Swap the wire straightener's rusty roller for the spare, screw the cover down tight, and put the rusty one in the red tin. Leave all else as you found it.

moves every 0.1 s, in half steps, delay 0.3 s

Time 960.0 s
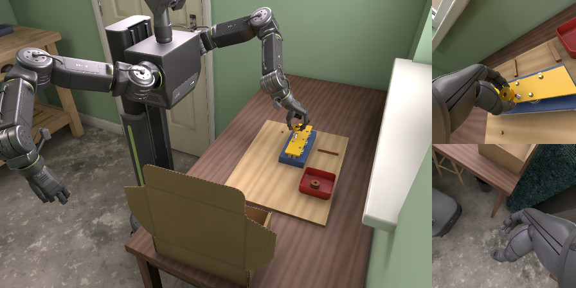C537 R384657411468585542573550455043t513511604i520567605m505567605r492534556l482533550e366593472 L569668495499600501400499502024t513479604i520442605m506442605r491465547l482465543e544596567

hold
hold
hold
L500498504
hold
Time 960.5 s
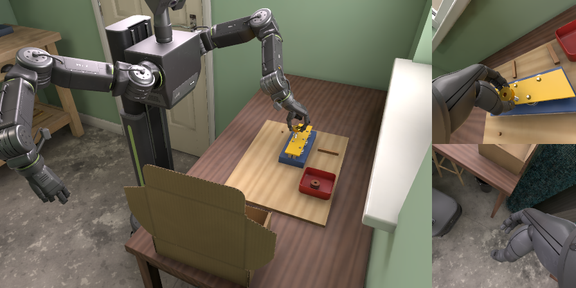C537 R384657411468585542573550455043t513511604i520567605m505567605r492534556l482533550e366593472 L569668495499600500400499502024t513479604i520442605m506442605r491465547l482465543e544597567

hold
L498498504
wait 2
L498502499
L499506497
L499510497
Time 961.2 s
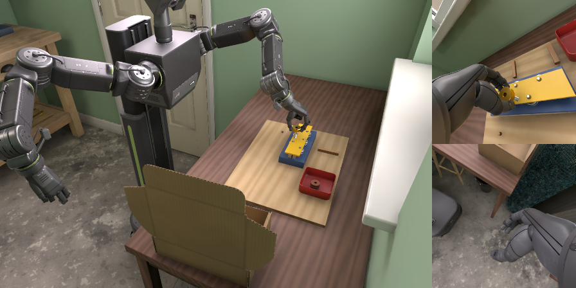C537 R384657411468585542573550455043t513511604i520567605m505567605r492534556l482533550e366593472 L569668495499600500400499502024t513479604i520442605m506442605r491465547l482465543e544596567

L498512499
L499512502
L498510504
hold
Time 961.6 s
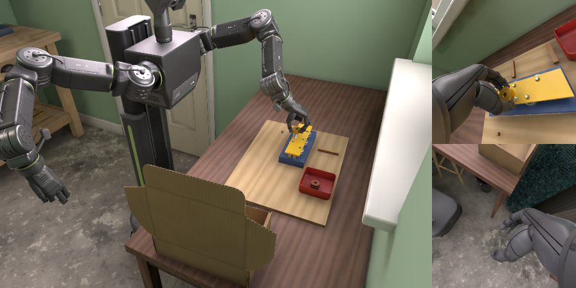C537 R384657411468585542573550455043t513511604i520567605m505567605r492534556l482533550e366593472 L569670494499600500400499502024t513479604i520442605m506442605r491465547l482465543e544597566

hold
L499498502
Lt503476492r500499500
hold
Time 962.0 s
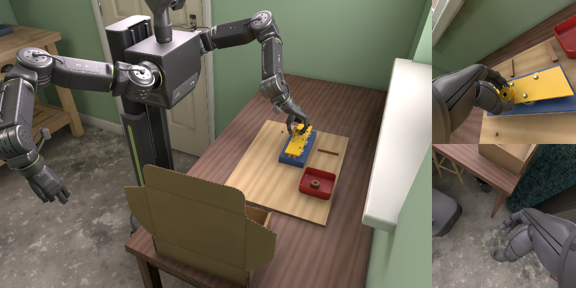C537 R384657411468585542573550455043t513511604i520567605m505567605r492534556l482533550e366593472 L569672494499600500400499502024t513479604i520442605m506442605r491465547l482465543e544598566

hold
L498502504
L498506504
L499508502
L499508502500508500500
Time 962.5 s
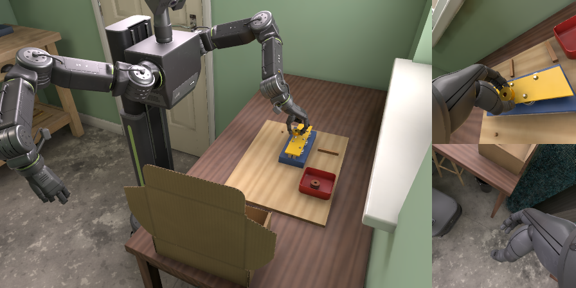C537 R384657411468585542573550455043t513511604i520567605m505567605r492534556l482533550e366593472 L569672494499600500400499502024t513479604i520442605m506442605r491464547l482465543e544598566

L499506502500546500500
L498502504498590499500e533516574
L498498504498622499500
L498496504498626499500t502482495i499510498m499509497
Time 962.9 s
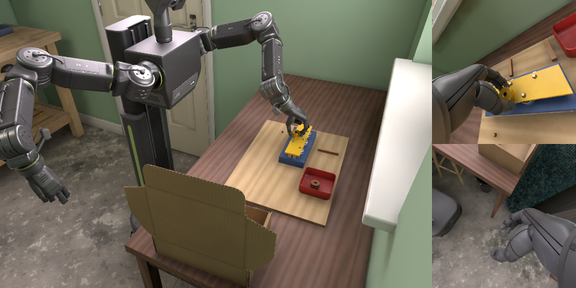C537 R384657411468585542573550455043t513511604i520567605m505567605r492534556l482533550e366593472 L569673494499600500400499505024t513479604i520442605m506442605r491464547l482465543e545599566

L499496502498590499500t500494498i500503499m500503499
Lt499501500i500499500m500499500
L499496502497514501500t499501500m501498500
Lt499501500i500498500m501498500
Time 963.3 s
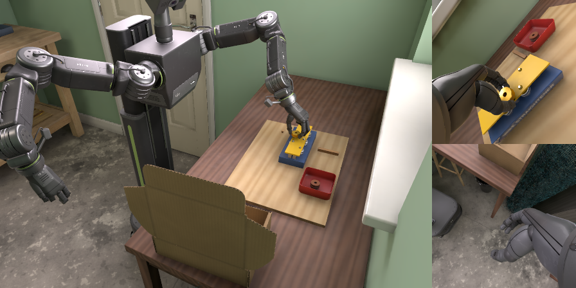C537 R384657411468585542573550454043t513511604i520567605m505567605r492534556l482533550e366593472 L569674494500600501425499566024t514479604i520442605m505442605r491464547l482465543e550602579

Lt500501500i500497500m500498500
L501500503500500500500t500506500i500494500m500495500r500501501l500501501
Lt500511500i500489500m500489500r500502503
L499500502t500511500i500490500m500490500r500501505l500502504
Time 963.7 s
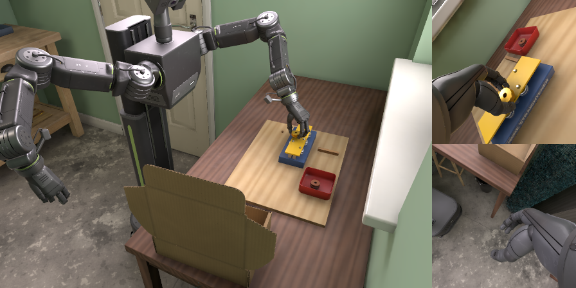C537 R384658411468585542573550455043t513511604i520567605m505567605r492534556l482533550e366593472 L569673494500600500434500575029t513482605i520440605m506439605r491464547l482465543e551603583

Ll500501503
Lr500500502l501502503
Lr500500502l501500504
L505498503l501500503e497494496
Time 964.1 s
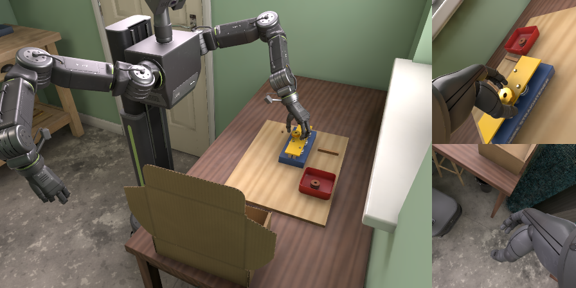C537 R384657411468585542573550455043t513511604i520567605m505567605r492534556l482533550e366593472 L569673494500600500434500575050t513492605i520430605m505429605r491466551l482466545e551603583

L537496499r500500502e498500490
L565494491r500500502l500500501
L561494478500496500500
L534496466500492500500
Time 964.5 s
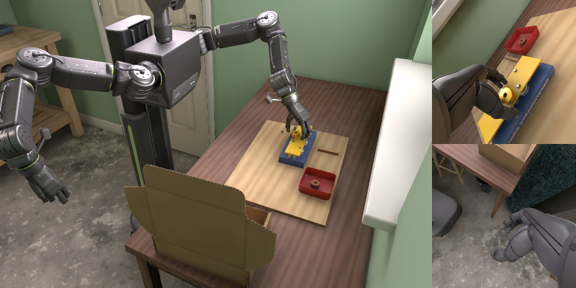C537 R384657411468585542573550455043t513511604i520567605m505567605r492534556l482533550e366593472 L570673494500600500434500575053t513494605i520428605m505428605r491466554l482467549e551603583

L506498463498490499500t500498500
L494498465498490499500
L484498471498488499500t506496500
L475498478498488499500t510497501
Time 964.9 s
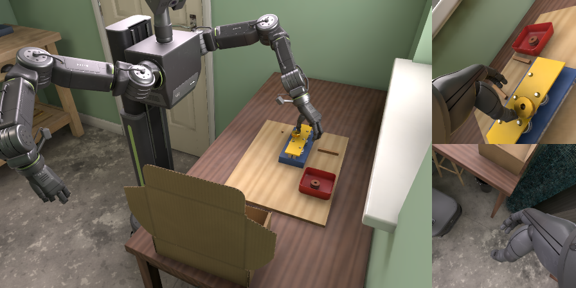C537 R384657411468585542573550454043t513511604i520567605m505567605r492534556l482533550e366593472 L579673490499600501431499573056t507496604i520428605m505428605r491466555l482467550e551605577

L465498489498488499500t513500501
L461500502500488500500t515505501
L467500519500488500500t512509501e496482503
L479502532500488500500t506511500
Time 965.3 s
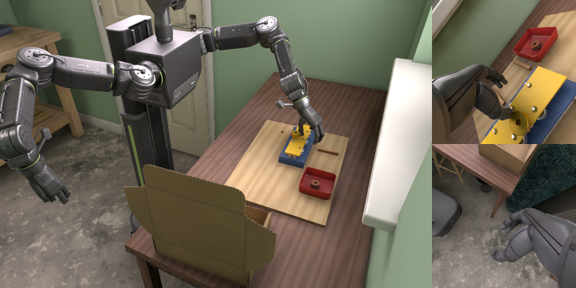C537 R385657411468585542573550455043t513511604i520567605m505567605r492534556l482533550e366593472 L577673485500600500428500569045t506486603i520428605m505428605r491466555l482467550e550606574

L495500536500488500500t499506500
L506500535500488500500t494502500
L516498529500488500500t492500500
L523498525500490500500t491498500
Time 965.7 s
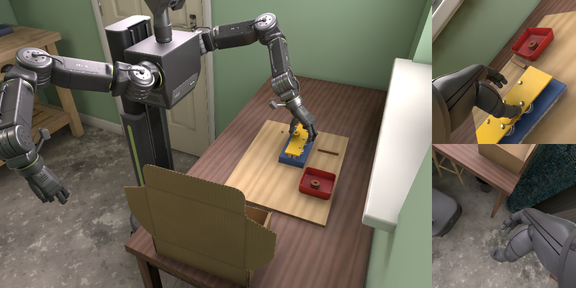C537 R384657411468585542573550454043t513511604i520567605m505567605r492534556l482533550e365593472 L572673488500600500423500564053t520493604i520428605m505428605r491466555l482467550e549603574

L530500516500490500500t489495500
L533500506500490500500t489492500
L533500493500490500500t491489500
L524500481500490500500t497488500
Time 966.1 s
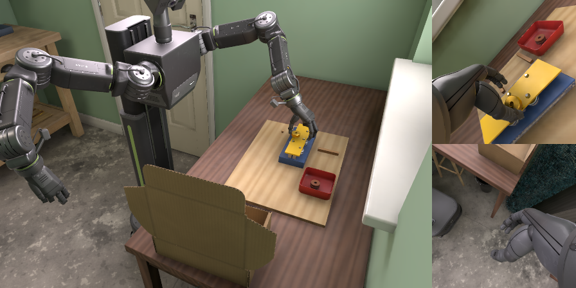C537 R384658411468585542573550455043t513511604i520567605m505567605r492534556l482533550e366593472 L574673492500600500419500558060t518501604i520428605m505428605r491466555l482467550e550602577

L509500473500490500500t501490500
L498498474500488500500t504494500
L484498478500488500500t507497501e494512472
L477498483500488500500t508501501e496514478
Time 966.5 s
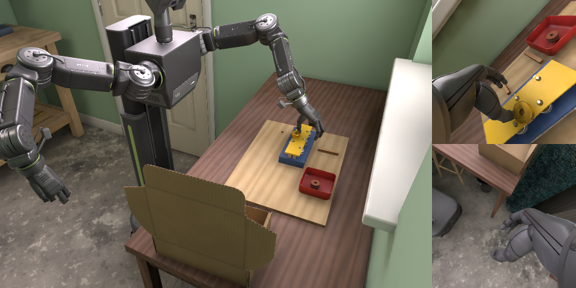C537 R385657411468585542573550455043t513511604i520567605m505567605r492534556l482533550e366593472 L579673491500600500415500553051t505492604i520428605m505428605r491466555l482467550e550604576

L470500493501488498500t509505501
L467500503499488497500t509509501
L468502517498490499500t507513501
L477502531500490500500t504516501
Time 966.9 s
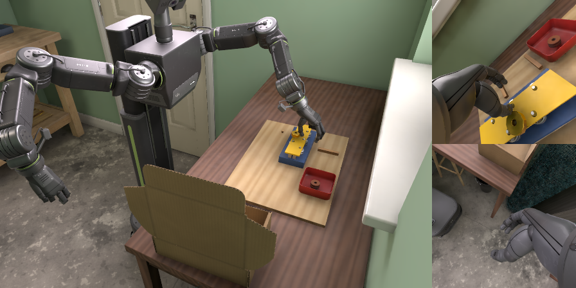C537 R384657411468585542573550455043t513511604i520567605m505567605r492534556l482533550e366593472 L578673487499600500412499547041t508482603i520428605m505428605r491466555l482467550e549605571

L491502538500490500500t500515500
L505500539500488500500t496511500
L515500532500488500500t494506500
L523500525500490500500t493501500
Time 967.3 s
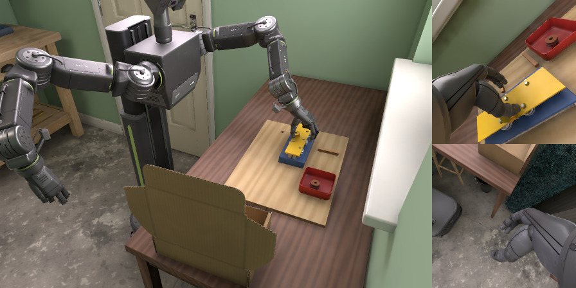C537 R384658411468585542573550455043t513511604i520567605m505567605r492534556l482533550e365593472 L573673489500600500409500541051t520492605i520428605m505428605r491466555l482467550e549605571

L527500514500490500500t494497500
L529498504500490500500t494493500
L529498493500488500500t496491500
L523498483500488500500t500490501
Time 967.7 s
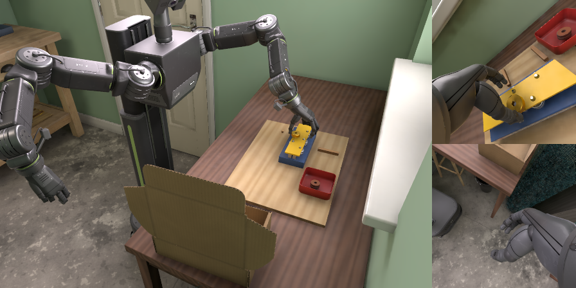C537 R384657411468585542573550455043t513511604i520567605m505567605r492534556l482533550e366593472 L576673495500600500406500535063t514504604i520428605m505428605r491466555l482467550e550605575

L511500474500490500500t504490501
L499500472500490500500t508491501
L493500478t511492501
Lt514497501
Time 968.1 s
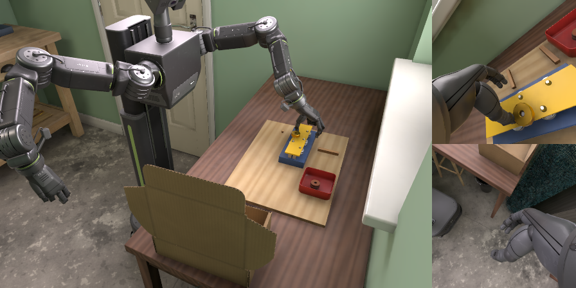C537 R384657411468585542573550455043t513511604i520567605m505567605r492534556l482533550e366593472 L580673494500600500404500529057t503498603i520428605m505428605r491466555l482467550e549606573

Lt515503501
Lt511506501
Lt508507501
Lt504509500
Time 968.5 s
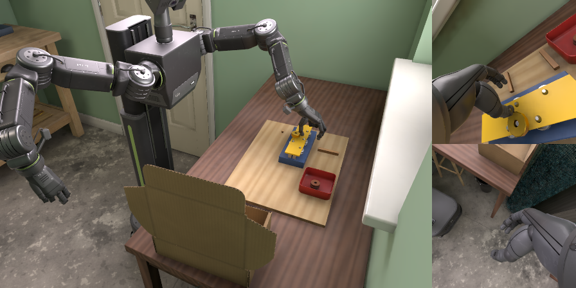C537 R384657411468585542573550455043t513511604i520567605m505567605r492534556l482533550e366593472 L580673490500600500403500526044t510485604i520428605m505428605r491466555l482467550e548607569

L494500499500498500500t502509500
L486500493500496500500t499510500e492494485
L475500491500492500500t497510500
L468498497498490499500t496511500
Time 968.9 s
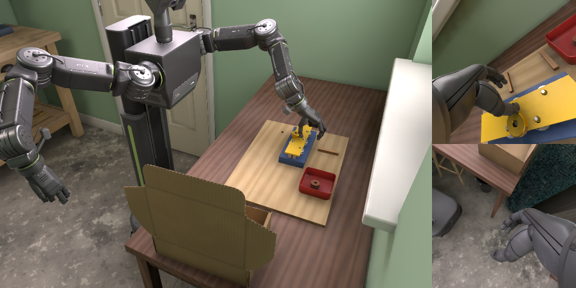C537 R384657411468585542573550454043t513511604i520567605m505567605r492534556l482533550e366593472 L580673490500600500403500525047t519488604i520428605m505428605r491466555l482467550e548607569

L466500509500490500500t495511499
L472500524500490500500t493509499
L482500531500490500500t494505499
L493500535500490500500t494501500
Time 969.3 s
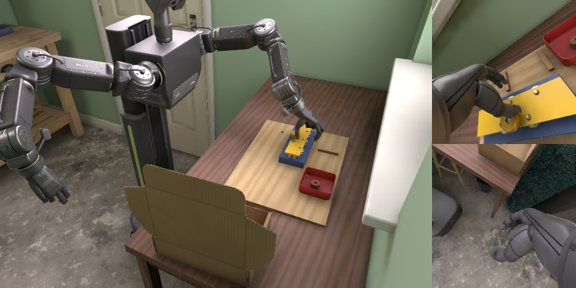C537 R384658411468585542573550455043t513511604i520567605m505567605r492534556l482533550e365593472 L577673489500600500402500520053t519493605i520428605m505428605r491466555l482467550e547606567

L505498534500490500500t495498500
L516498531500488500500t497496500
L522498523500488500500t498494500
L527500512500488500500t499493500
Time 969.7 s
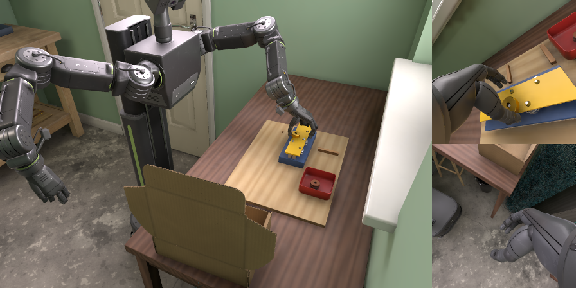C537 R384657411468585542573550455043t513511604i520567605m505567605r492534556l482533550e365593472 L574673494500600500401500514061t512502604i520428605m505428605r491466555l482467550e548604569

L530500502500490500500t500492500
L527500492500490500500t503491501
L519498481500490500500t507491501
L508498472500488500500t509492501
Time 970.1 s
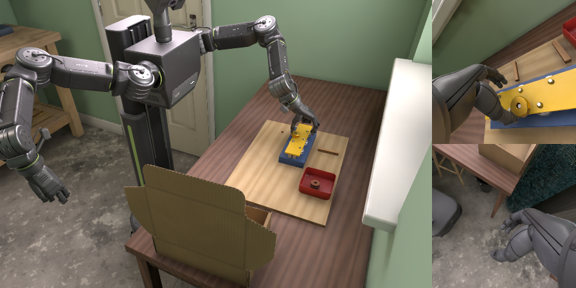C537 R384657411468585542573550454043t513511604i520567605m505567605r492534556l482533550e366593472 L577673497500600500400500507059t507499604i520428605m505428605r491466555l482467550e548605571

L495500470500488500500t511495501e483504459
L484500471500488500500t513499501
L472500481498488499500t512505501
L465500493498488499500t508508501
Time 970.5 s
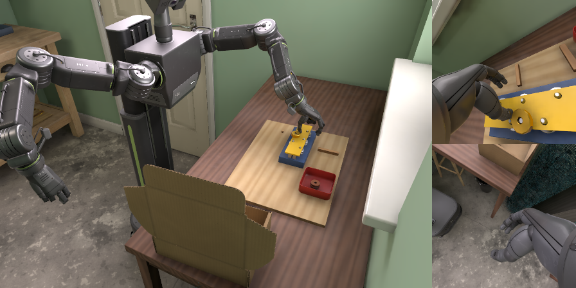C537 R385657411468585542573550455043t513511604i520567605m505567605r492534556l482533550e366593472 L581673495499600500400499501046t505487603i520428605m505428605r491466555l482467550e548606568

L466500509498490499500t503510500e491482491
L473498522500490500500t499508500e492472498
L482500531500490500500t495505500e495472504
L492498537502488501500t493503500
